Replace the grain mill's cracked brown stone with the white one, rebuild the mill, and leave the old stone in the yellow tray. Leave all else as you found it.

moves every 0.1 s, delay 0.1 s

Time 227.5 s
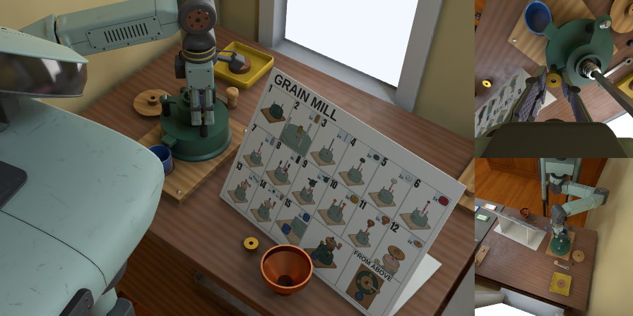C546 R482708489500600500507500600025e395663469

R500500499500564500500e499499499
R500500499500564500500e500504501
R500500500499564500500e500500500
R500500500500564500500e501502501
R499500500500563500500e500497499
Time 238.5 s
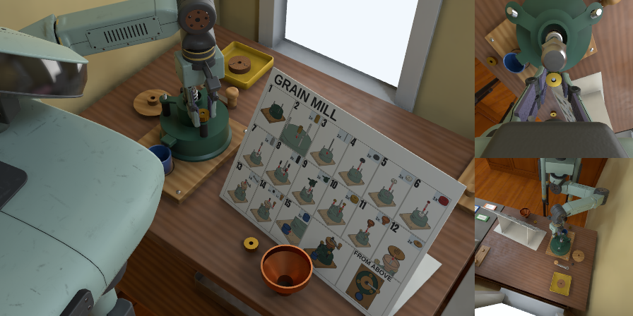C546 R482708488500600500596500526026e395664469

R500501500500563500500e499498499
R500501501500563500500
R499501501500564500500e499502500
R500501501500560500500e499501500
R500501501500540500500
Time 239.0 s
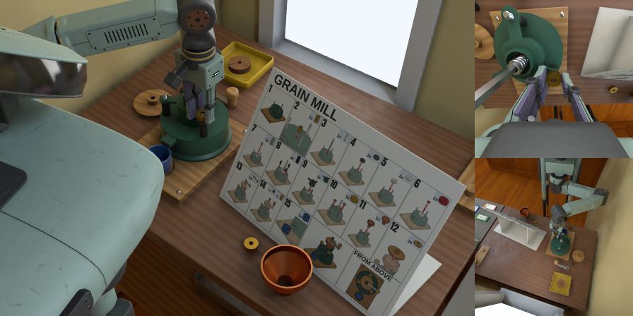C546 R482708488500600500566500425026e395665469

hold
hold
R500501501500500500500
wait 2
R500501500500475500510
R500500500500450500500
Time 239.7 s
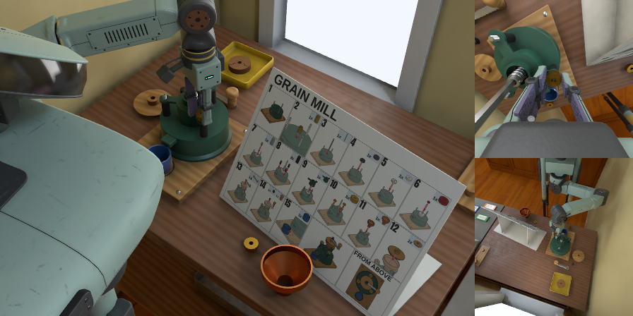C546 R482708488500600500547500412026e395665469

R500500500500436500500
R500499500500437500500e498474489
R500500500500436500500e500480492
R500500500500437500500e500491496
R500500500500437500500e500503501
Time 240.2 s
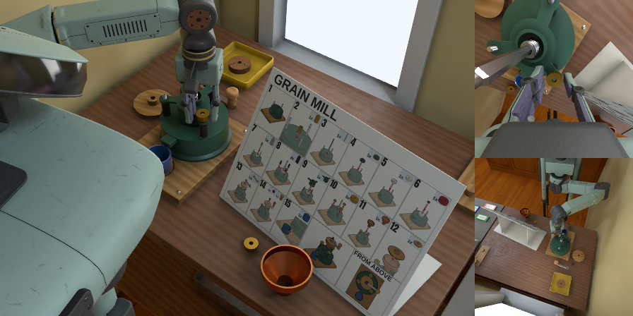C546 R482708488500600500600500492036e395655465

R500500501500437500500e500500500
R500499500500436500500e500500500
R500500500500436500500e500498499
R500500500501436500500e500503501
R500500500500437500500e500498499
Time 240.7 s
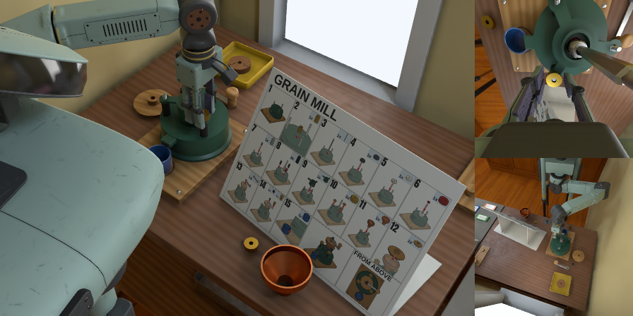C546 R482708488500600500551500586036e395655465

R500500500500436500500e500502501
R500500500500436500500e500500500
R501500500500435500500e500502501
R500500500500436500500e499497498
R500499500500437500500e500500500
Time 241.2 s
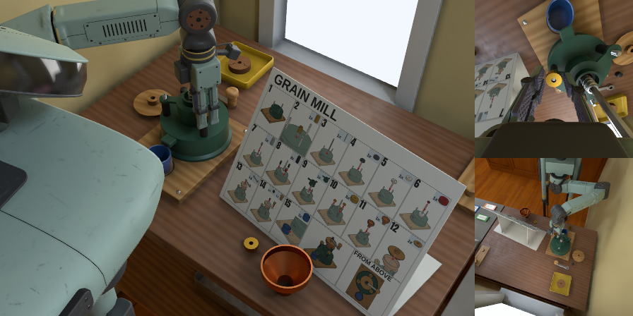C546 R482708488500600500444500583036e395655465

R500500500500436501500e500502501
R500500500500436500500e502501501
R500500500500436500500e500500500
R499499500500436500500e500497499
R500500500500437500500e500502501
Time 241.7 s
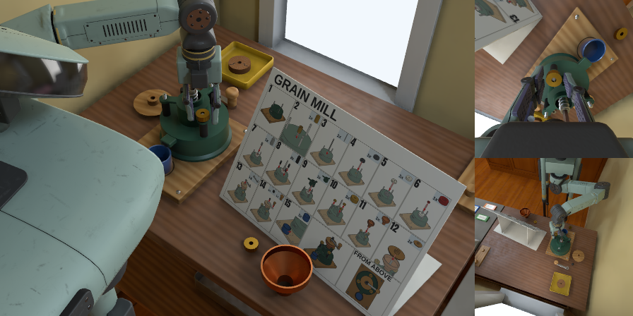C546 R482708489500600500401500486036e395655465

R500501500500436500500e501497499
R501500500500445500481
R500499500500485500500
R500499499500532500500
R500501500500559500500e500526511
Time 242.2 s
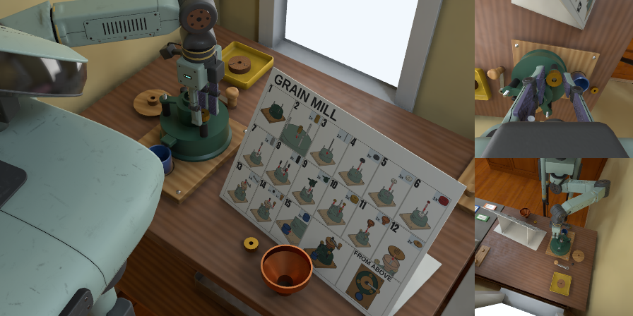C546 R482708489500600500447500415029e395652464

R500501500500564500500
R500501500500564500500
R500501500500564500500e502514506
R500501500500563500500e501507503
R500501500500564500500e500500500
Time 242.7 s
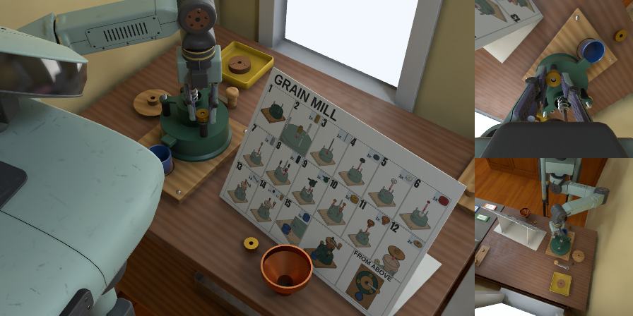C546 R482708488500600500400500506026e395663469

R500501500500563500500e500500500
R500501500500563500500e501503501
R500501500500565500500e500501500
R500501500500564500500e500501500
R500501500500563500500e501499500
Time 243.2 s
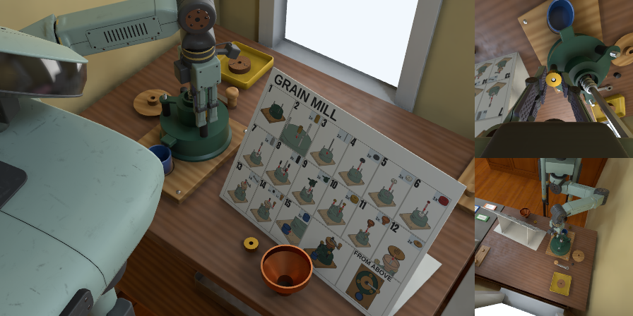C546 R482708489500600500463500593026e395664469

R500501500500563500500e501499500
R500501500500565500500e500497499
R500501500500564500500
R500501500500563500500e500500500
R500501500500564500500e501502501
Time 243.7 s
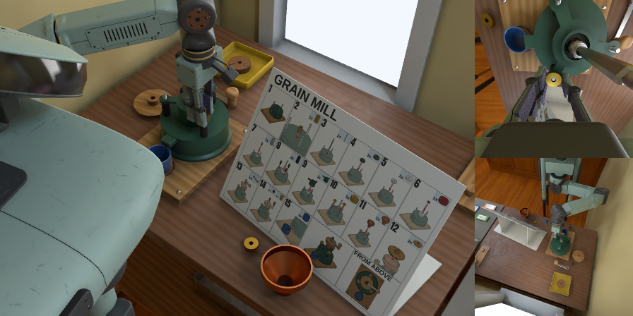C546 R482708489500600500567500575026e395664469

R500501499500564500500e500495498
R500501500500563500500e501502501
R499501500500564500500e499496498
R499501500500565500500
R499501500500564500500e501512504
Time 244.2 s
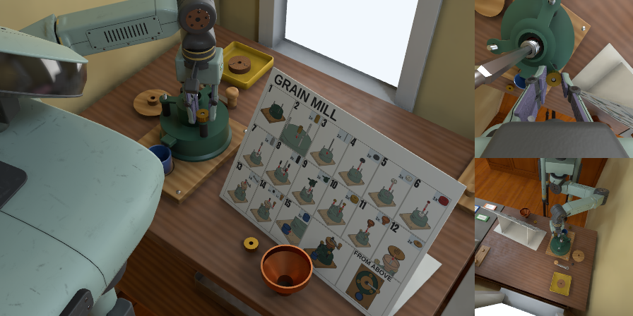C546 R482708488500600500596500472026e395663469

R500501500500560500500
R500501500500540500500
R500501500500518500500
hold
hold
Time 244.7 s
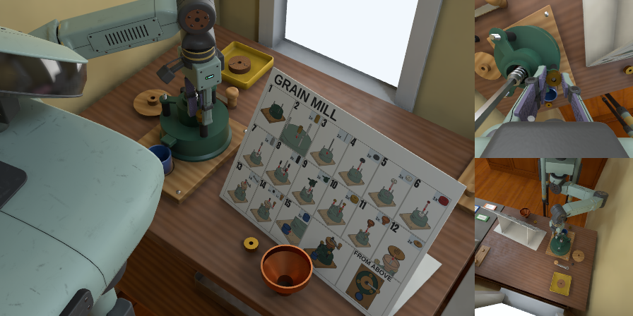C546 R482708488500600500548500412026e396668470

R500501500500501500512
hold
hold
hold
hold
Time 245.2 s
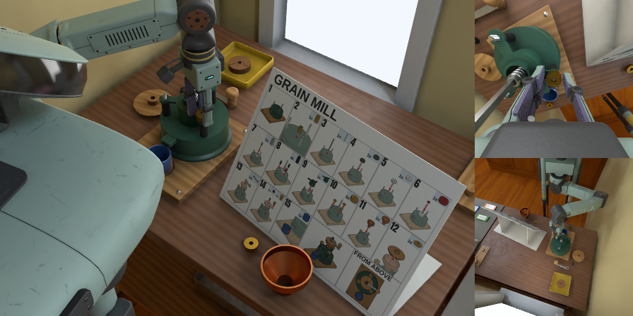C546 R482708488500600500547500412036e396669471

hold
R500499500
R500494500
R500487500
R499479500500497500500
R497477499500492500500
